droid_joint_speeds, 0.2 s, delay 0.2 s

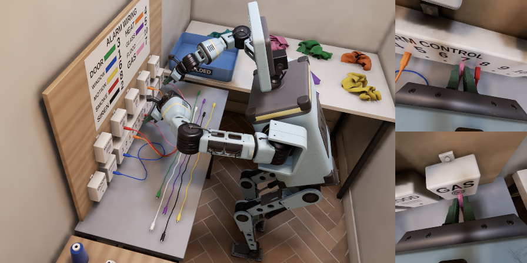R joints 137 47 -120 96 -118 47 -115, 677 -300 881, 64 -1 -77, -1 -100 0, 11. L joints 122 14 -100 82 52 -69 80, 678 30 875, 65 0 -76, 0 -100 0, 11. Torso joints 353. Base. Camera 248 1186 1975, 11 -72 -69, -97 -22 9

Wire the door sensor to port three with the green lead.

[0.01, 0.01, 0.00, 0.02, -0.01, 0.01, 0.01, 0.79, 0.00, 0.00, 0.00, 0.01, 0.00, 0.00, 0.00, 0.79, 0.000, 0.000, 0.000, 0.00]
